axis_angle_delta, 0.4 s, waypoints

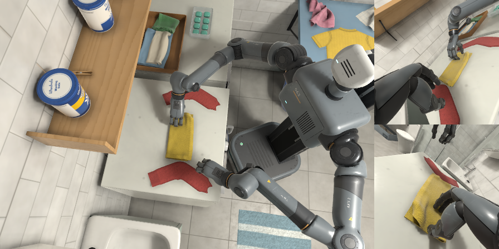R 569 -239 873, 3 3 -100, 48 88 4, 42, tips 17 17 123, 26 76 124, 6 76 124, -15 76 121. L 543 69 990, 14 -17 -98, -59 78 -22, 34, tips 17 -22 123, 26 -73 125, 6 -72 124, -15 -72 121. Base. Camera 692 213 2095, -11 -31 -94, -94 34 0

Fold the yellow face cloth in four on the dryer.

right position: 0.0 -0.1 -0.5; rotation: 0.95 -0.32 0.01 1.7; gripper: 0.0; thumb: 0.3 3.4 -0.9; index: -0.1 -1.9 -0.4; middle: 0.0 -1.2 -0.3; ring: 0.0 -0.8 0.0
left position: 0.1 0.0 0.0; gripper: 3.4; thumb: 0.0 0.0 0.0; index: 0.0 0.0 0.0; middle: 0.0 0.0 0.0; ring: 0.0 0.0 0.0
